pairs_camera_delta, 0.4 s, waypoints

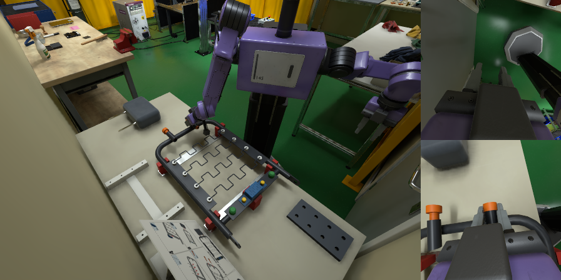R -103 -94 1006, -41 17 90, 75 -49 44, 28. L 552 -25 695, 3 69 72, -67 -53 52, 40. Base. Camera 750, -2 -69 -73

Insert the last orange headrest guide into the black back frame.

R: position x=+0 y=+0 z=+0 rotation rx=-0.9 ry=+0.2 rz=-0.4 grip=+24 | L: position x=+1 y=+2 z=+0 rotation rx=-0.5 ry=-0.5 rz=+0.5 | base forward=+0 left=+0 turn_left=+0.1
